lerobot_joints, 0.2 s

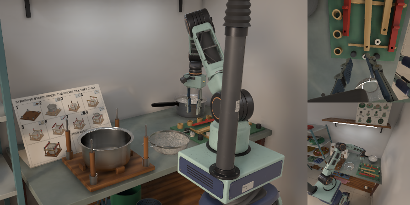R joints 12 43 -26 87 22 56 26, 514 -277 990, 0 0 -100, -95 -33 0, 41. Torso joints 424. Base. Camera -656 798 1551, 77 -55 -32, -58 -82 1
{"j1.pos": 12.3, "j2.pos": 42.8, "j3.pos": -26.2, "j4.pos": 86.8, "j5.pos": 21.6, "j6.pos": 55.6, "j7.pos": 26.2, "grip.pos": 29, "t1.pos": 424.2, "forward.pos": 0.0, "left.pos": 0.0, "turn_left.pos": 0.0}

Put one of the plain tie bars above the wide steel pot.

{"j1.pos": 17.4, "j2.pos": 47.2, "j3.pos": -26.8, "j4.pos": 81.5, "j5.pos": 23.0, "j6.pos": 56.6, "j7.pos": 26.5, "grip.pos": 29, "t1.pos": 424.2, "forward.pos": 0.0, "left.pos": -0.2, "turn_left.pos": 0.0}
